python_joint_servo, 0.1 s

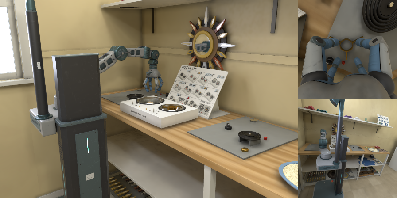R joints 71 17 54 49 1 77 -76, 126 -677 73, 0 0 -100, 97 -23 0, 72, tips 0 -46 157, 45 0 157, 0 46 157, -45 0 157. Torso joints 588. Base. Camera -1460 469 505, 79 -55 -25, -57 -82 -2
arm.servo_j([1.243, 0.300, 0.945, 0.851, 0.014, 1.347, -1.328])
arm.gripper.move(0.072)
arm.move_thumb(0.000, -0.046, 0.157)
arm.move_index(0.045, 0.000, 0.157)
arm.move_middle(0.000, 0.046, 0.157)
arm.move_ring(-0.045, 0.000, 0.157)
torso.move(0.588)
base.move(0.000, 0.000, 0.000)

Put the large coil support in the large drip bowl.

arm.servo_j([1.229, 0.329, 0.964, 0.914, 0.011, 1.264, -1.338])
arm.move_ring(-0.046, 0.000, 0.157)
